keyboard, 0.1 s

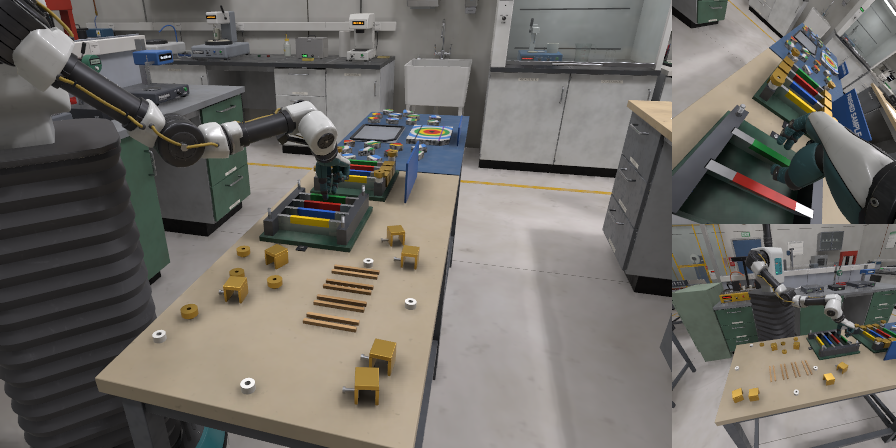R -28 467 1186, -1 100 2, 30 -2 95, 30, tips 15 24 124, 24 70 125, 7 69 125, -10 41 64, -21 39 58. Base. Camera 1381, -1 43 90, 100 1 0

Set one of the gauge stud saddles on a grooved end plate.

> r13 x1
